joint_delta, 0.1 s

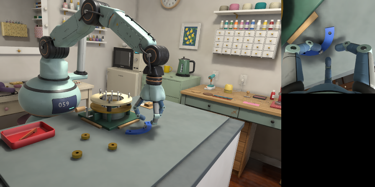R joints -3 53 63 0 58 -19, 640 30 45, 0 0 -100, 93 38 0, 41, tips 0 -28 133, 25 14 132, -25 14 132. Torso joints 310. Base. Camera 1036 -553 334, -59 76 -25, 78 63 7

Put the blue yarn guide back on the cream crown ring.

R499499507500494496499t500500499i500500500m500500500 B500500500
